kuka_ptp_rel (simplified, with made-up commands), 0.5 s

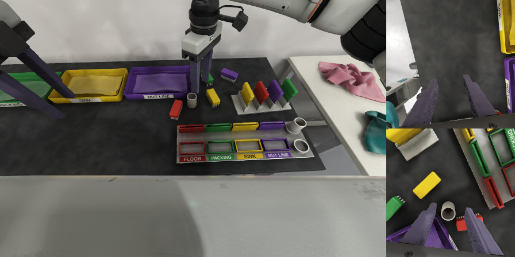R joints 98 11 -91 73 98 -93 4, 509 -25 138, -2 0 -100, -84 54 1, 56. L joints 106 70 -78 121 109 -110 -35, 347 311 222, 0 0 -100, 100 1 0, 50. Torso joints 363. Base. Head 0 60. Camera 137 0 465, 50 0 -87, 0 -100 0

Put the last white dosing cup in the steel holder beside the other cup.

R: PTP_REL {A1 -3.50, A2 -5.87, A3 -0.90, A4 -8.60, A5 -2.59, A6 2.53, A7 0.15}
R: GRIP(56.8)
